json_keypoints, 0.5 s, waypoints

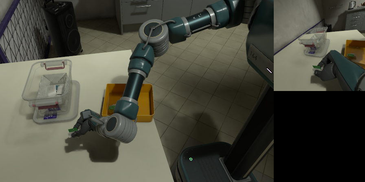R 700 -18 824, 74 -2 -68, -2 -100 0, 0, tips 16 34 125, 16 52 126, 6 44 67, -10 42 59, -21 41 54. Camera 574 444 1432, -14 -71 -69, -98 20 0
{"arm": {"points": [612.0, -16.1, 904.9, 700.5, -8.1, 823.6, 700.0, -28.1, 823.6], "thumb": [16.2, 34.0, 125.0], "index": [16.5, 51.9, 125.8], "middle": [6.3, 43.8, 66.9], "ring": [-10.3, 41.7, 59.4], "little": [-21.4, 40.9, 54.0]}}

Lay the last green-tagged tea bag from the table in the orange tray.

{"arm": {"points": [610.8, -16.2, 905.4, 699.2, -8.8, 823.9, 698.6, -28.8, 824.0], "thumb": [15.2, 41.0, 123.0], "index": [17.5, 44.9, 123.8], "middle": [6.1, 43.8, 67.1], "ring": [-10.3, 41.8, 60.5], "little": [-21.4, 39.9, 55.0]}}
